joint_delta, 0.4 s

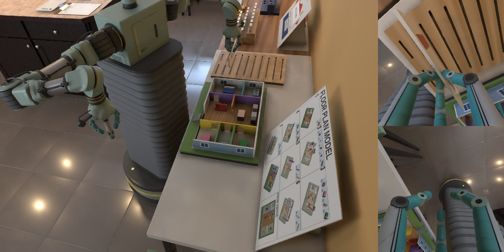R joints 113 93 -99 132 -126 126 20, 280 -431 210, 0 0 -100, -91 42 0, 44, tips 0 -30 147, 26 15 147, -26 15 147. L joints 73 97 -83 134 -127 96 30, 278 442 116, 4 1 -100, 93 36 5, 1, tips 0 10 145, 5 -5 144, -6 -6 143. Torso joints 386. Base. Camera 1002 -786 928, -48 53 -70, 79 61 -8

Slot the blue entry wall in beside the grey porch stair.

R520500476500499497501501t500500500i500500500m500500500 L577317542571480669664521t500476484i475517477m524516479 T502 B500500500
